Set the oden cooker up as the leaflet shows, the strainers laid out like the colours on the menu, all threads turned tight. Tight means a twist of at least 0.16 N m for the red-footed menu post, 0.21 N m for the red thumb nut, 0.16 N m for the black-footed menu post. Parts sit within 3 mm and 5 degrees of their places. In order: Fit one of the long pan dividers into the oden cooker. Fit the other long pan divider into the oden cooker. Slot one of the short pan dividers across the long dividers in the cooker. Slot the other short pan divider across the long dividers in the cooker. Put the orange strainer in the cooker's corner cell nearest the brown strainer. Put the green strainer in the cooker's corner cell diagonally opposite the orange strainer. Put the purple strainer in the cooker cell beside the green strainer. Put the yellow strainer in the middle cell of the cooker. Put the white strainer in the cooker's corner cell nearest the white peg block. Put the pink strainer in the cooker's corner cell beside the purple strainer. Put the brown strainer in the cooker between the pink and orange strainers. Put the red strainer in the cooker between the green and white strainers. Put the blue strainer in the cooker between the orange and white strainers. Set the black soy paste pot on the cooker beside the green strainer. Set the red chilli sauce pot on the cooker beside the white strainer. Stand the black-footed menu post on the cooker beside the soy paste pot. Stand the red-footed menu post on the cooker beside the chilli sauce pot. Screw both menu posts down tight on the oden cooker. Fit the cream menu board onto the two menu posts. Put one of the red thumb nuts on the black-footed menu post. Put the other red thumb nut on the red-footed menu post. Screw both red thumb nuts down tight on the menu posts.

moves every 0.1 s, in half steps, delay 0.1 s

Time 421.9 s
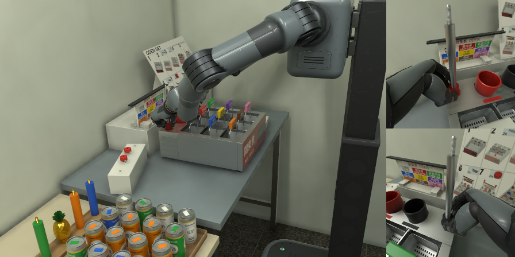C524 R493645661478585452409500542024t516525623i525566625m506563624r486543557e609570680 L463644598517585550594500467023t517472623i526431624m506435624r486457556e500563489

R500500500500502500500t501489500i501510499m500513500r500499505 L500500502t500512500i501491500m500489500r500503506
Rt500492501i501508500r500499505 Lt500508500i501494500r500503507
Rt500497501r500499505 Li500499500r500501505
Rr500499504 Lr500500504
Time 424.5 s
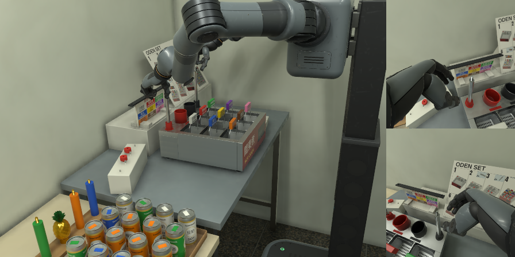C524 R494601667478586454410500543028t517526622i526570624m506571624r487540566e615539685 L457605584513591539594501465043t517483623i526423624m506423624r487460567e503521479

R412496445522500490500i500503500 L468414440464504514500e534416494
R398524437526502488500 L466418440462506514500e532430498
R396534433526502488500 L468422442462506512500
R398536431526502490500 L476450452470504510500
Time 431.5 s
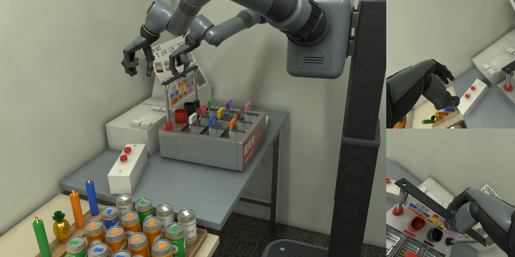C524 R477604628502600504410500544016t516530623i525563625m506563624r487542557e571551673 L447581564500600500591500460043t517483623i526423624m506423624r487460567e511505477

R502510500
R500506500
hold
hold
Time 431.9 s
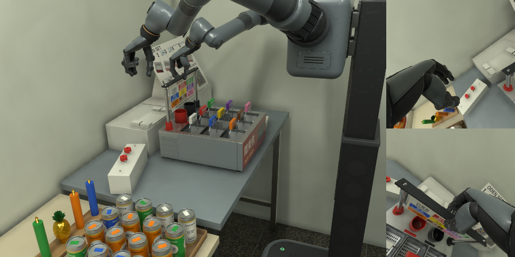C524 R478606628502600504410500544016t516530623i525563625m506563624r487542557e571552673 L448581564500600500591500460043t517483623i526423624m506423624r487460567e511505477

hold
R502508500
R502516500
R500512500
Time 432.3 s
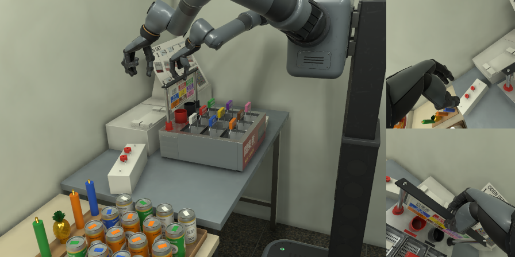C524 R478608628502600504410500544016t516530623i525563625m506563624r487542557e571553673 L448581564500600500591500460043t517483623i526423624m506423624r487460567e511505477

R500504500
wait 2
Rt502513496i499493498m500493497
Rt500499500i500499500m500499500
Ri500501500m500501500
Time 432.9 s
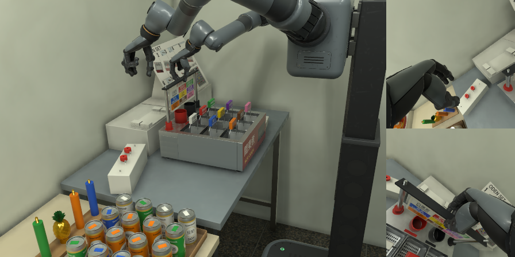C524 R478608628502600504410500544017t516529623i525563625m506563624r487542557e571553673 L448581564500600500591500460043t517483623i526423624m506423624r487460567e511505477

Rt500499500i500502500m500502500
Rt500499500i500503500m500503500
Rt500498500i500503500m500503500
Rt500492500i501508500m500508500r500499504
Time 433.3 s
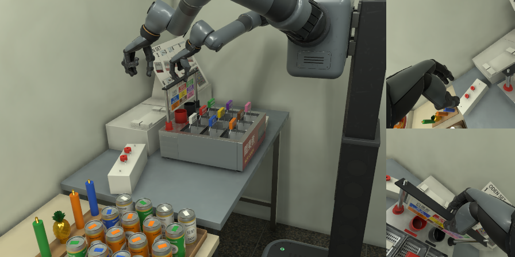C524 R478608628502600504410500544023t516527623i525566625m506567625r487542557e571553673 L448581564500600500591500460043t517483623i526423624m506423624r487460567e511505477

Rt501493500m500506500r500498506
Rm500504500r500498506
Rt500499500r500499505
Rr500500504
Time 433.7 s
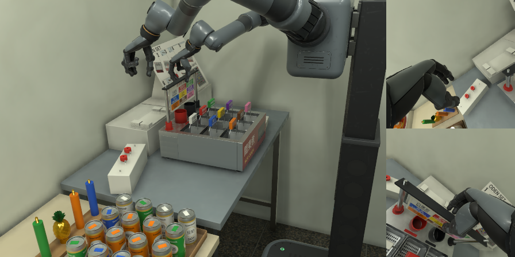C524 R478608628502600504410500544036t517520623i526573625m506573625r487540564e571553673 L448581564500600500591500460043t517483623i526423624m506423624r487460567e511505477

hold
hold
hold
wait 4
R510478522 L488514506t500498500i500501500
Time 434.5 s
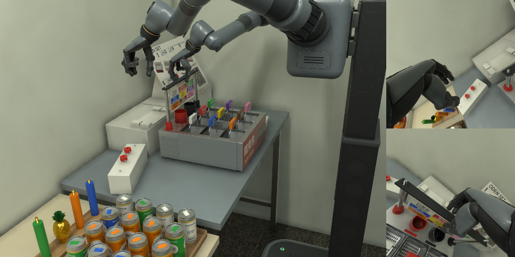C524 R478608628502600504410500544036t516520624i526573625m506573625r487540566e571553673 L448581564500600500591500460043t517483623i526423624m506423624r487460567e511505477

R520456548 L474534512t501490499i500504500m500504500r500500498
R534452582498500500500e566460540 L464570520500502500500t500498500i500501500m500501500r500499500
R545456606e586452544 L456600524t501490498i500505499m500505499r500500499
R549458616498498502500e598454537 L454614524500502500500t500503500i500499500m500500501r500500501e452550558
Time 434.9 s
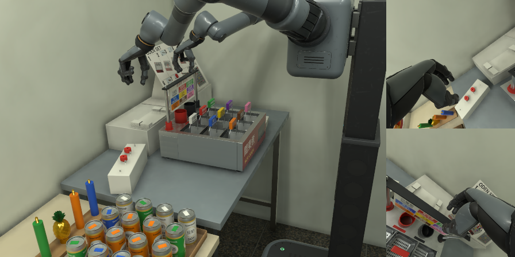C524 R485599644502600503410500544036t516520624i526573625m506573625r487540566e584545681 L440595568500600500591500459034t517477623i526426624m506426624r487459566e503510485

R549460614e596456527 L454616522t500504501i500499501e456558558
R549460614498500500500e592452517 L452616520i500498501m500498501e460570556
R547458610496500500500 L454616516500502502500e466582552
R547458612498498500500 L460618516e472590552
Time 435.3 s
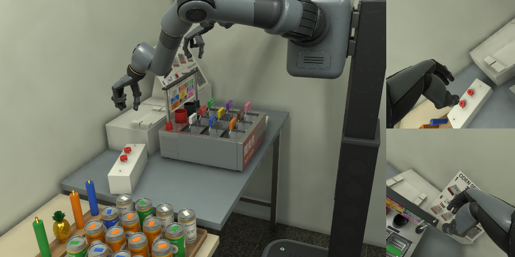C524 R495590669501600501410500543036t516520624i526573625m506573625r487540566e605535685 L430621573501600499591499458039t517481624i526425625m506425625r487460567e495525498

R549458612498498500500 L466618514e482592544
R549460612 L478610510e490594536
R547462610498500502500 L488602506e498590528
R536480586 L494576502e504568516
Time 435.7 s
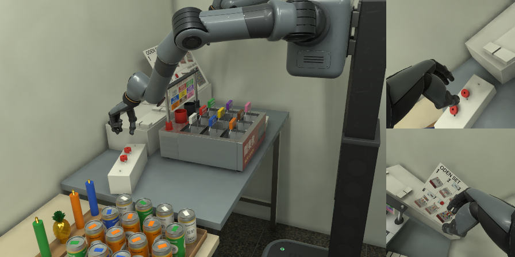C524 R505581694500600500409500542036t516520624i526573625m506573625r487540566e619526683 L424646575501600499591499458039t517481624i526425625m506425625r487460567e492544508

R524498556 L498542500e502540510
R512504528500500500500 L500520498
R504502508
L498500500
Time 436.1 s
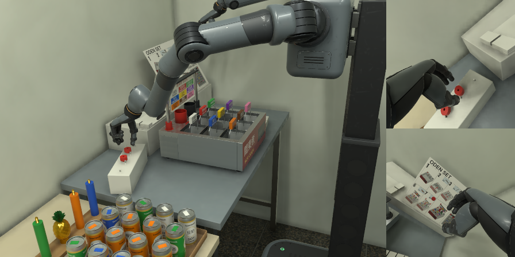C524 R509581702499600499409499542036t516520624i526573625m506573625r487540566e622525682 L424652575500600500591500458039t517481624i526425625m506425625r487460567e493549509

hold
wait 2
R502500500
L500508502
L500526506500502500500
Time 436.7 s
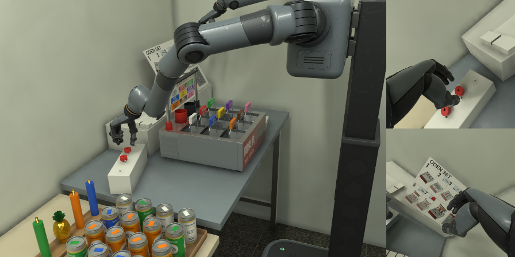C524 R509581702499600500409500542036t516520624i526573625m506573625r487540566e622525682 L424652575500600500591500458039t517481624i526425625m506425625r487460567e493550509

L502538508t500494500i499506500m500506500
L500538506
L500526502t500494500i499506500m500506500
L500512500t500495500i499507500m500506500
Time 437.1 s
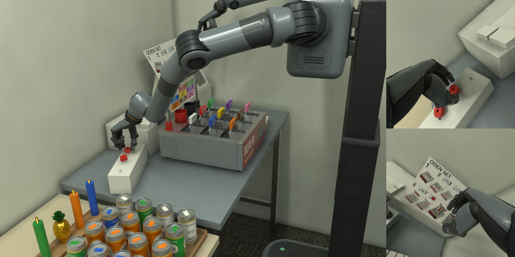C524 R509581702499600500409500542036t516520624i526573625m506573625r487540566e622525682 L424659577500600500590500457029t517476624i526431625m506430625r487460567e494557512

R498498498 L500502496t500496500i499506500m500506500
Lt499496500i499507500m500506500
R500500500 Lt499500500
Lt500493498i500504498m500503498r500500499
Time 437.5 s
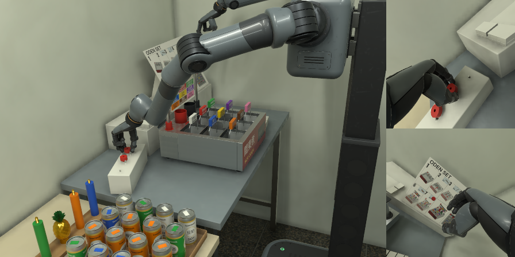C524 R509581702499600500409499542036t516520624i526573625m506573625r487540566e622525682 L424660576500600500590500457021t517474624i525437626m506436626r487460567e494557512

Lt501485496i500506497m500505497r500500497
Lt502479494i499508497m500507496
Lr500500497
L498480500t501487496i499507498m500506498r500500497
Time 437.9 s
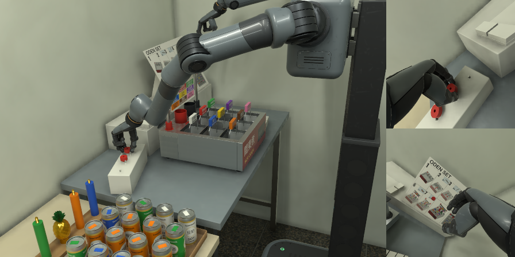C524 R509581702499600500409500542036t516520624i526573625m506573625r487540566e622525682 L424660576500600500590500457019t517472623i525438625m506437624r487460564e494557512

L498446500r500500497
L498410500r500500497e488420480
L502386500t501487497r500500497e490402478
Re498500500 L502374498500498500500t501485496m500507497e498396476
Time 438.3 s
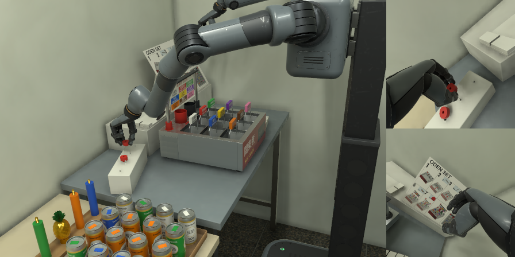C524 R508581702499600500409500542036t516520624i526573625m506573625r487540566e622525682 L424646576499600500590500457019t517472623i525437625m506436625r487460560e492542507

L502370498t501483496i499509498m500508497r500499498e506396480
L502372504500500498500t501482495i499510497m500509497
L506372510r500499499e516422478
L520384526500504498500r500499499
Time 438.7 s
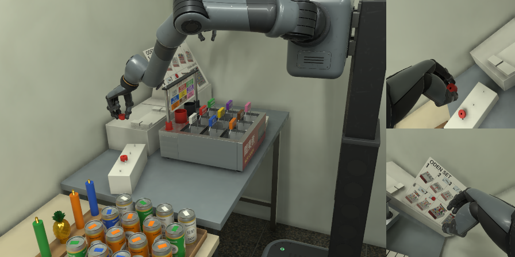C524 R509581702499600500409500542036t516520624i526573625m506573625r487540566e622525682 L424618577499600500591501458018t517472623i525438625m506436625r487459558e494523502

L540398548500506498500t502482495m500509496r500499499
L558422572498508500500
L571454590498510500500
L577480600500512500500t502485496i499508498m500508497e500484550
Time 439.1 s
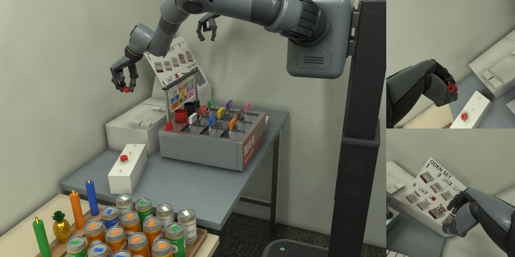C524 R509581702499600500409499542036t516520624i526573625m506573625r487540566e622525682 L434598588499600500588501453018t517472623i525438625m506437625r486458557e496514504

L579492604500512500500t502486497i499507498m500507498e500488558
L581498600500512498500e498498562
L583498598500512498500t501487497e500500564
L579498598500512500500t501486496m500507497e504502568
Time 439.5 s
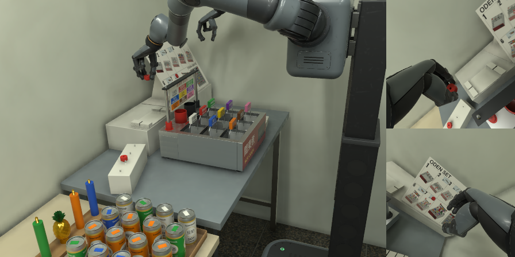C524 R509581702499600500409500542036t516520624i526573625m506573625r487540566e622525682 L452596611500600500584500445019t517472624i525438625m506437625r486458557e497512518

L581498600500512500500t501487496e510500574
R500500500 L583496602500512500500e514504576
L579496600502512500500e516508576
L579498600502512500500e522510578
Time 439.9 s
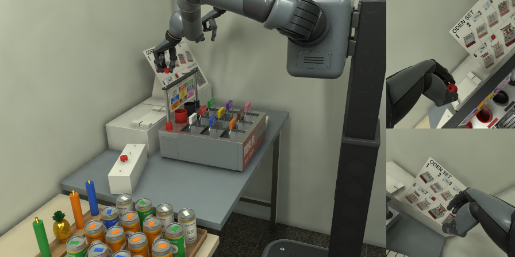C524 R509581702499600500409500542036t516520624i526573625m506573625r487540566e622525682 L470596632500600499578500438019t517473623i525438625m506437625r486458557e500513535

L581496600500512500500e528514582
L577496594500512500500m500506498e532516578
L568496586502510500500t502487497e534516570
L552502562502508502500t502486496m500506497
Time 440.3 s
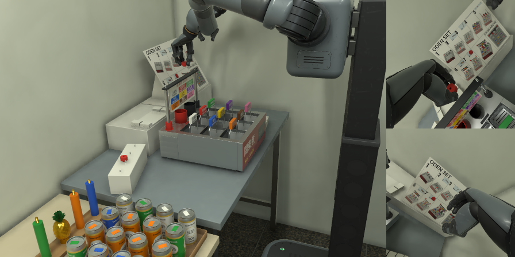C524 R509581702499600500409500542036t516520624i526573625m506573625r487540566e622525682 L487595653500600499572499431019t517473623i525438625m506437625r486458557e507517552

L530510534t502487497
L510512514
Lt501487497m500506498
hold
